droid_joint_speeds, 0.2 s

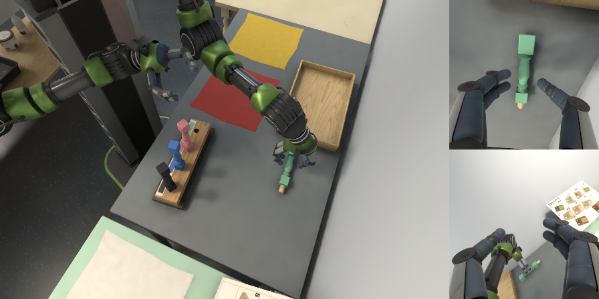R joints -73 -29 126 -118 -41 -148, 358 15 321, 99 -7 14, 0 -90 -44, 62, tips 0 -40 145, 12 38 146, -12 39 147. L joints -7 16 82 -22 -64 -145, 626 187 32, 0 0 -100, 91 41 0, 43, tips 0 31 145, 12 -30 146, -12 -30 146. Torso joints 677. Base. Camera 759 -243 841, -34 34 -88, 71 71 0

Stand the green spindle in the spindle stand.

[0.00, 0.00, 0.00, 0.00, 0.00, 0.00, 0.51, 0.000, 0.000, 0.000, 0.000, 0.000, 0.000, 0.000, 0.000, 0.000, -0.03, 0.00, -0.18, -0.05, 0.16, 0.11, 0.66, 0.000, 0.000, 0.000, 0.000, 0.000, 0.000, 0.000, 0.000, 0.000, 0.000, 0.000, 0.000, 0.00]
